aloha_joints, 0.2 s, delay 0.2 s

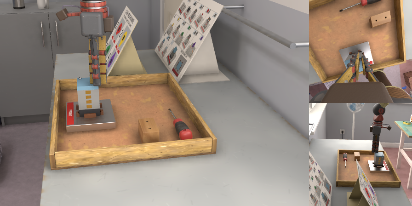R joints -19 20 40 93 0 26 25, 521 165 134, 0 0 -100, -11 -99 0, 7. Torso joints 352. Base. Camera 616 -842 494, 5 92 -40, 100 -5 0
[-0.324, 0.353, 0.704, 1.627, -0.001, 0.454, 0.431, 0.06, 0.352, 0.000, 0.000, 0.000]

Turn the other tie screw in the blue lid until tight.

[-0.319, 0.348, 0.708, 1.634, 0.000, 0.450, 1.369, 0.00, 0.352, 0.000, 0.000, 0.000]
